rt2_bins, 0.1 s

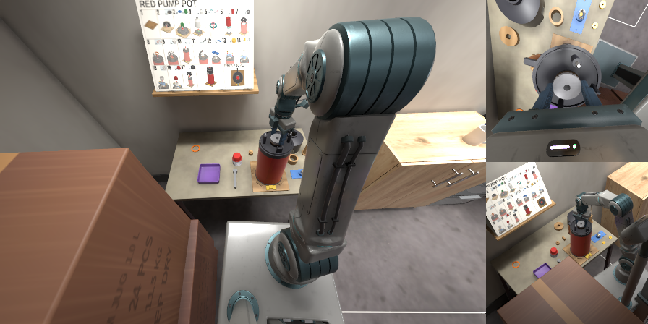R 493 24 1009, -1 0 -100, -90 -44 1, 54. Base. Head 2 54. Camera -4 153 1512, 58 2 -81, 4 -100 0

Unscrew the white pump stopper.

0 128 128 128 130 128 172 149 128 128 128 128 128
